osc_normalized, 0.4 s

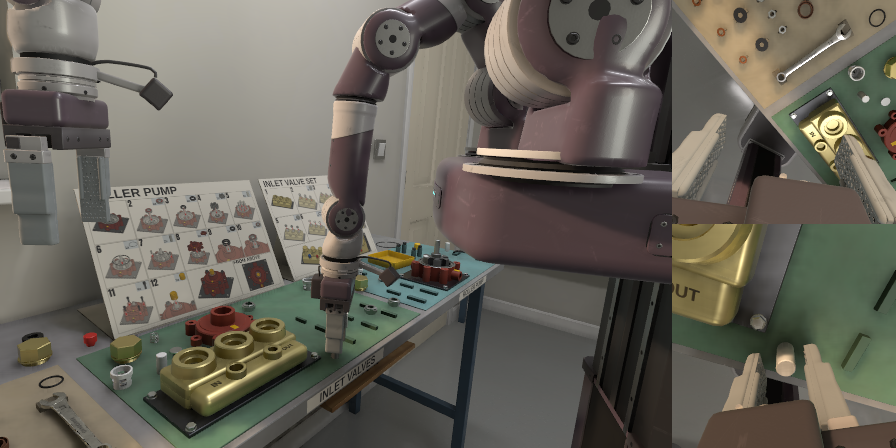R 301 -82 34, 0 0 -100, 14 -99 0, 34. L 506 238 285, 0 0 -100, 36 -93 0, 94. Base. Camera 138 557 378, 26 -95 -20, -96 -27 5

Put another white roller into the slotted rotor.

[0.004, -0.005, -0.008, 0.000, 0.000, 0.000, 0.27, 0.000, 0.000, 0.000, 0.000, 0.000, 0.000, -1.00, 0.000, 0.000, 0.000]
